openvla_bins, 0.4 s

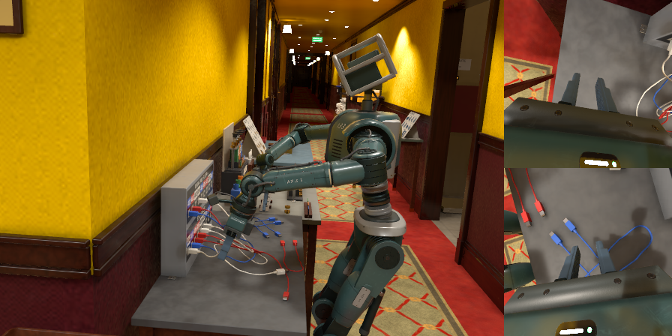R 30 164 1935, -12 94 -33, -98 -7 16, 29. L -77 229 1270, -38 90 22, 9 -20 98, 29. Base. Camera 645, 4 -98 -20

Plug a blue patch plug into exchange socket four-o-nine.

138 148 100 120 46 109 68 128 129 127 128 128 128 67 128 128 128
